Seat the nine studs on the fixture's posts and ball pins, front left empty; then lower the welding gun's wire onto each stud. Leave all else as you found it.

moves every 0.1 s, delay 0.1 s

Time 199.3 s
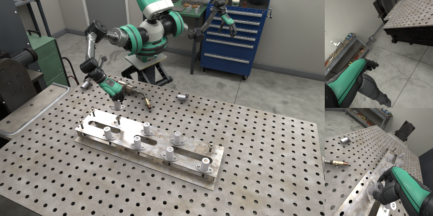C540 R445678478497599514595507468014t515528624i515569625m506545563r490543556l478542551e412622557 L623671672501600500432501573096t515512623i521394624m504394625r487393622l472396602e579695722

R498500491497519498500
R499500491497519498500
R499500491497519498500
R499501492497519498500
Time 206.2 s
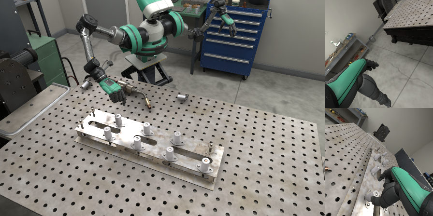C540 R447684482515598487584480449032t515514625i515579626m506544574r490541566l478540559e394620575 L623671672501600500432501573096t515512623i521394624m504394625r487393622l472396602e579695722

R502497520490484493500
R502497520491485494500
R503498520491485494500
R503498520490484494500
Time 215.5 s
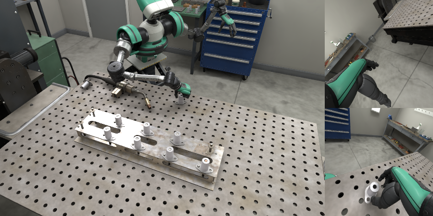C540 R532713533494596525597500525033t515514624i515580625m507544574r490540566l479539559e435676541 L623671672501600500432501573096t515512623i521394624m504394625r487393622l472396602e579695722

R500498500496500499500
hold
hold
R498502503
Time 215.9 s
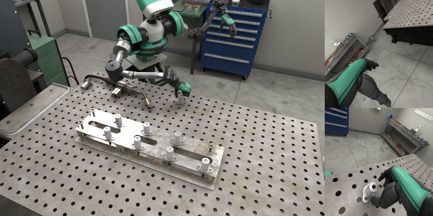C540 R532713532495598518597500525033t515514624i515580625m507544574r490540566l479539560e434675541 L623671672501600500432501573096t515512623i521394624m504394625r487393622l472396602e579695722

R496504506t500503500i500497500
R495505507t500505500i500495500
R497505506501499500500t500505500i500495500
R498505503t500504500i500495500
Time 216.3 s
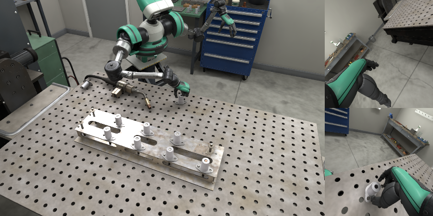C540 R531714534495598518597500525030t515516624i515577625m507544574r490540566l479539560e432675541 L623671672501600500432501573096t515512623i521394624m504394625r487393622l472396602e579695722

R499504501t500504500i500495500
R500502500t500504500i500495500
Rt500504500i501500500
Rt500504500i500501500
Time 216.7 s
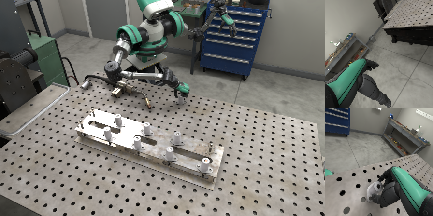C540 R531716535495598519597500526022t515521624i515572626m507544574r490540566l479539560e431676541 L623671672501600500432501573096t515512623i521394624m504394625r487393622l472396602e579695722

Rt500504500
Rt500504500
Rt500504500
Rt499500500i500499500
Rt500504499i501494499
Rt500509498i501489498m500500497r500500497l501500497
Rt501507498i501492498
Rt501507498i501492498m500500497r500500497
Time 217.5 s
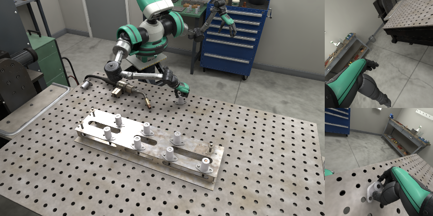C540 R531716535495598519597500526016t515527624i515571625m507544573r490540565l479539559e432676541 L623671672501600500432501573096t515512623i521394624m504394625r487393622l472396602e579695722

Rt501508498i501492499m500500497r500500497l501500498
Rm500500497l500500498
Rm500500497r500500497l500500498
Rt501509498i501491498m500500497r500500497l500500498
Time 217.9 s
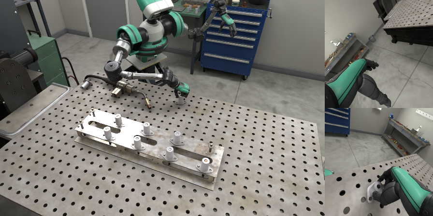C540 R531716535495598519597500526015t515527624i515570625m507544568r490540561l479539555e432676541 L623671672501600500432501573096t515512623i521394624m504394625r487393622l472396602e579695722

R500499501500501500500t501510498m500500497l500501498
R500498501i501490498m500500497r500501497l500501498
Rt501511498m500500497l500501498
R499496500m500501498
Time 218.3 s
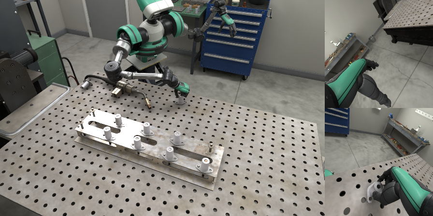C540 R531716535495598519597500525015t515527624i515570625m507544565r490540558l479540553e431676541 L623671672501600500432501573096t515512623i521394624m504394625r487393622l472396602e579695722

R499491500t501511497i501489497r500501499l500501499
R499484499
R498478494t501512497i502488497r500502499l500501499
R496473488t501514496i502487497
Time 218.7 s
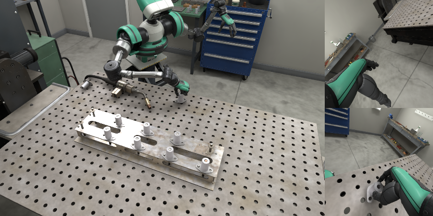C540 R531711535495598519597500525015t515527624i515570625m507545563r490541556l478541551e431675541 L623671672501600500432501573096t515512623i521394624m504394625r487393622l472396602e579695722

R493470478t501515496i502485497
R490470471t501517495i501484496r499501500
R489474471
R491479476
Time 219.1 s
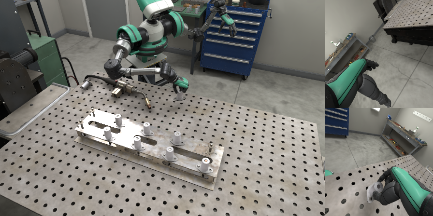C540 R527700525495598519597500525015t515528624i515570625m507545563r490543556l478542551e433671540 L623671672501600500432501573096t515512623i521394624m504394625r487393622l472396602e579695722

R495487487
hold
R500499500
hold
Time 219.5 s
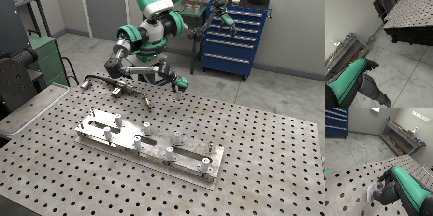C540 R526695521495598519597500525015t515528624i514570625m507545563r490543556l478542551e434669540 L623671672501600500432501573096t515512623i521394624m504394625r487393622l472396602e579695722

R498499499500501500500
R487497496500502500500
R474494493500504500500
R460490489500506500500
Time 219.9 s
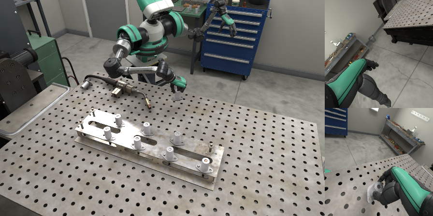C540 R522695520496598519597500523015t515528624i514570625m507545563r490543556l478542551e432669540 L623672672501600500432501573096t515512623i521394624m504394625r487393622l472396602e579695722

R452488486499507500500
R448487485499508500500
R448487485500508500500
R447487485500508500500
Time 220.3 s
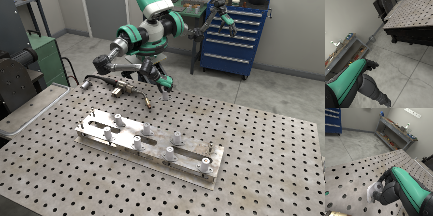C540 R503691514498598518599500513015t515528624i514570625m507545563r490543556l478542551e417666544 L623671672501600500432501573096t515512623i521394624m504394625r487393622l472396602e579695722

R446487484500508501500
R446487484500508501500
R447488484500508500500
R447489485500508500500
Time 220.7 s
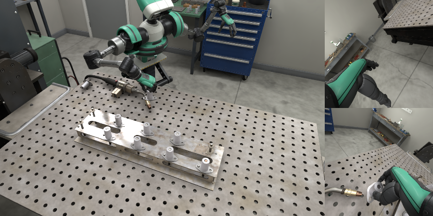C540 R478685507500598518600500500015t515528624i514570625m507545563r490543556l478542551e399660553 L623671672501600500432501573096t515512623i521394624m504394625r487393622l472396602e579695722

R447492485500507500500
R447494485500507500500
R447495485500508501500
R447496485500508501500
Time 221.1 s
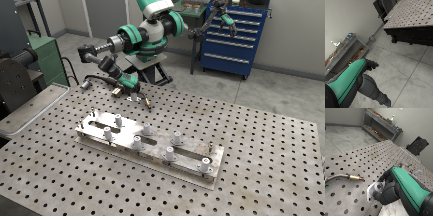C540 R457682501503598518599499489015t515528624i514570625m507545563r490543556l478542551e391655561 L623671672501600500432501573096t515512623i521394624m504394625r487393622l472396602e579695722

R447496485500508500500e488497513
R447496485500508500500
R447495485500508500500
R446496485500508501500
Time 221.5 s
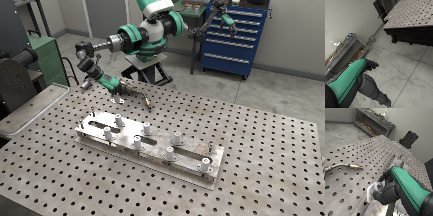C540 R435681495505598517597499477015t515528624i514570625m507545563r490543556l478542551e387654566 L623671672501600500432501573096t515512623i521394624m504394625r487393622l472396602e578695722

R445495484500509501500
R447496485500508501500
R451498486500507501500
R463505489500506500500
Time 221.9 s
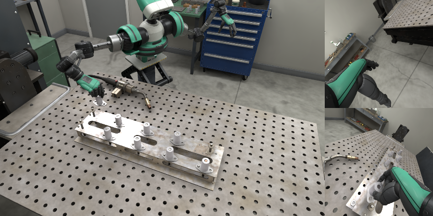C540 R415680489507598517595499467015t515528624i514570625m507545563r490543556l478542551e387654566 L623671672501600500432501573096t515512623i521394624m504394625r487393622l472396602e578695722

R476512493
R489516497500501501500
R497514499
R500509500
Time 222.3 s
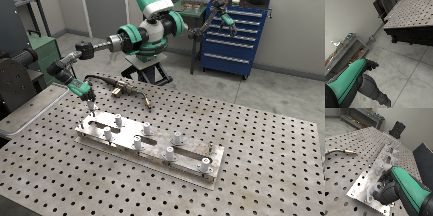C540 R406685487508598516593499463015t515528624i514570625m507545563r490543556l478542551e388654565 L623671672501600500432501573096t515512623i521394624m504394625r487393622l472396602e578695722

hold
hold
hold
R501500501499500500500
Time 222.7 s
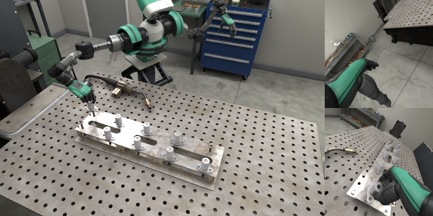C540 R407686487507598516593499463015t515528624i514570625m507545563r490543556l478542551e387654565 L623671672501600500432501573096t515512623i521394624m504394625r487393622l472396602e578695722

R501502502
R501506502499500500500
R501510502
R500514501t500516495i503483495
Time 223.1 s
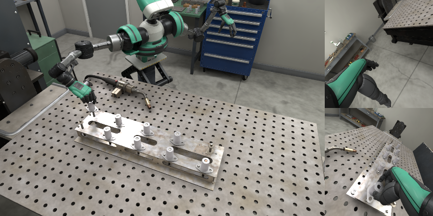C540 R407688487507599515593499463015t515528624i514570625m507545563r490543556l478542551e386653567 L623671672501600500432501573096t515512623i521394624m504394625r487393622l472396602e579695722

R500516500
R500517500
R500515500
R500509500499500500500
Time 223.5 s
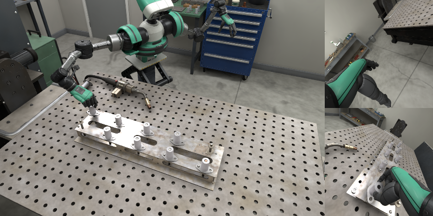C540 R407696487507599515593499463015t513527624i515569625m507545563r490543556l478542551e385653568 L623671672501600500432501573096t515512623i521394624m504394625r487393622l472396602e578695722

Rt502517495i502484496
hold
hold
R500499501500502500500
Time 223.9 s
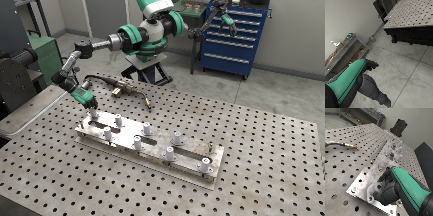C540 R407697487507599514593499463015t513527624i515569625m507545563r490543556l478542551e385653568 L623671672501600500432501573096t515512623i521394624m504394625r487393622l472396602e578695722

R500500501500503501500
R500501501500504501500t503517496
R500503501500503501500
R501505501
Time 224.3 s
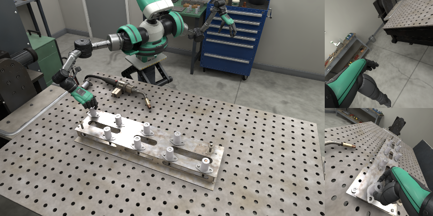C540 R407697487507599514591500459015t514528624i515569625m507545563r490543556l478542551e384653569 L623671672501600500432501573096t515512623i521394624m504394625r487393622l472396602e578695722

R501507500
R500507500500501500500
R500506500
hold
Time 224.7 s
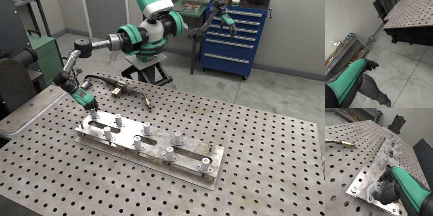C540 R407701487507599515591500458015t514528624i515569625m507545563r490543556l478542551e384653570 L623671672501600500432501573096t515512623i521394624m504394625r487393622l472396602e578695722

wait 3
Rt501509498i501492498
Rt500501500i500500501
R500499500t500499500i500501500
Rt500498500i500501500
R500499500t500498500i500502500
R500497500t500498500i500502500e500503499
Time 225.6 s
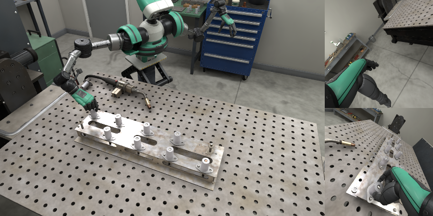C540 R407701487507599514591500458018t514525625i515572625m507545563r490543556l478542551e384653570 L623671672501600500432501573096t515512623i521394624m504394625r487393622l472396602e578695722

R500491500t500490500i500508500m500499504r500498503l500499503e500503499
R500484500t501490500m500500506r500499503
R500476500i500505500m500500506r500498506l501498506
R500472501m499500506l501499504
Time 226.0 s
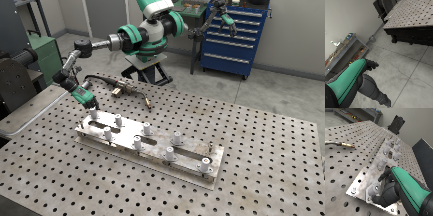C540 R407696487507599514591500458030t515516625i515579626m507544568r490542559l478541553e384653570 L623671672501600500432501573096t515512623i521394624m504394625r487393622l472396602e579695722

R500474500m499499505l500500503
R500479500m500499504r500500502l500500502
R500489500r500500502
Rr500500502
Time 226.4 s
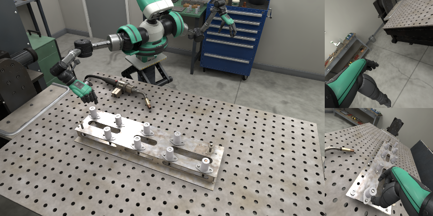C540 R407686488507599514591500458032t515515625i515580626m506544574r490541563l478540558e385652569 L623671672501600500432501573096t515512623i521394624m504394625r487393622l472396602e579695722

R500499500r500500502l501500501
hold
R500500500
R497503503501499500500l500499501
R491509511503497500500
R481516522505495500500
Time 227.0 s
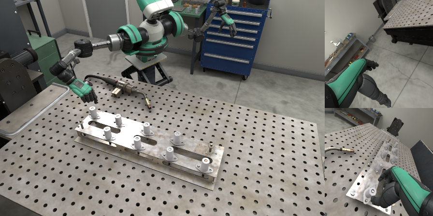C540 R407686488506599515591500459032t515515625i515580626m506543574r490541565l479539559e385652569 L623671672501600500432501573096t515512623i521394624m504394625r487393622l472396602e579695722

R472522535507493499500e489489519
R463524547508492497500e488481525
R455522559509493494500e488476530
R448515572511495493500e491470534
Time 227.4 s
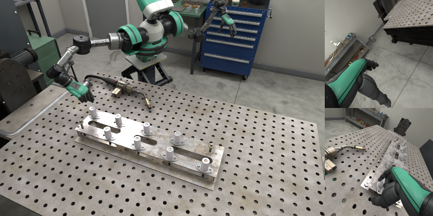C540 R394696504507597525595502468032t515515625i515580626m506543574r490541566l478539560e380646579 L623671672501600500432501573096t515512623i521394624m504394625r487393622l472396602e579695722

R445504584513498493500e496461536
R448491592515501494500e503454534
R456477592516504495500e511451530
R467466584515506497500e517453523
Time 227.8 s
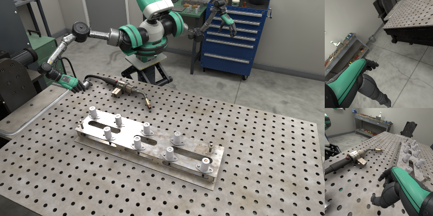C540 R374696539515590542595498469032t515515625i515580626m506543574r490541566l478539560e380628594 L623671672501600500432501573096t515512623i521394624m504394625r487393622l472396602e579695722

R478461571513507497500e521458517
R487463556510507497500e521466511
R493469539507506498500e518475507
R497480523504504499500e512485504
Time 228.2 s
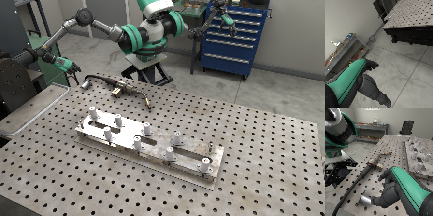C540 R367683565523582552592499461032t515515625i515580626m506543574r490541566l478539560e386616599 L623671672501600500432501573096t515512623i521394624m504394625r487393622l472396602e579695722

R499491510e506493501
hold
hold
hold
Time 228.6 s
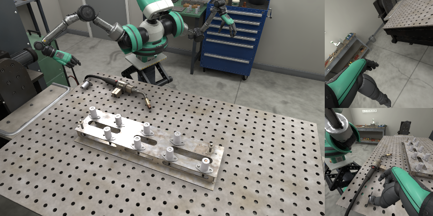C540 R366677571525581554591500457032t515515625i515580626m506543574r490541566l478539560e389612600 L623671672501600500432501573096t515512623i521394624m504394625r487393622l472396602e579695722

R500511500
R501523500
R501537500
R500546500
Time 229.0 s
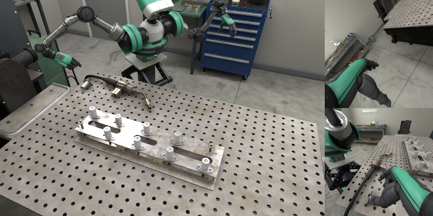C540 R366684571525580554590500457032t515515625i515580626m506543574r490541566l478539560e387615599 L623671672501600500432501573096t515512623i521394624m504394625r487393622l472396602e579695722

R500551500
R500549500
R500541500
R500531500
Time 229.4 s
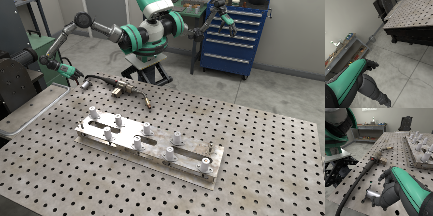C540 R366702571526580554590500457032t515515625i515580626m506543574r490541566l478539560e384621595 L623671672501600500432501573096t515512623i521394624m504394625r487393622l472396602e579695722

R500517500
hold
hold
hold
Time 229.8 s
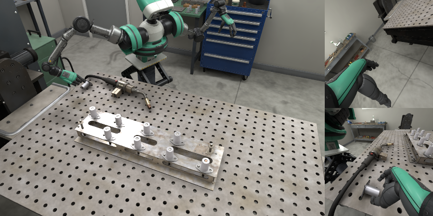C540 R366710571526580554590500457032t515515625i515580626m506543574r490541566l478539560e382625593 L623671672501600500432501573096t515512623i521394624m504394625r487393622l472396602e579695722

R501505501
R502512502
R503518503e496508501
R503519504t500503500i500497500
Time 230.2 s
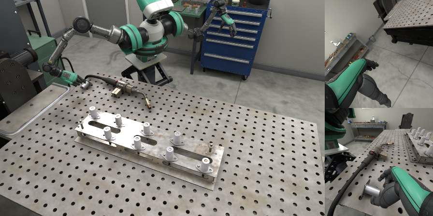C540 R366712571525580554590500457032t515515625i515580626m506543574r490541566l478539560e381626593 L623671672501600500432501573096t515512623i521394624m504394625r487393622l472396602e579695722

R503518504t500505500i500495500
R503515504t500505500i500495500
R502511503t500505500i500494500
R501508503t500504500i500494500
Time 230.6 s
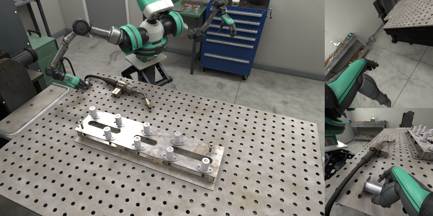C540 R368720573526580554590500457026t515518625i515575626m506543574r490541566l478539560e380629593 L623671672501600500432501573096t515512623i521394624m504394625r487393622l472396602e579695722

Rt500504500i500494500
Rt500504500i500494500
Rt500505500i500499500
R500500500t500505500
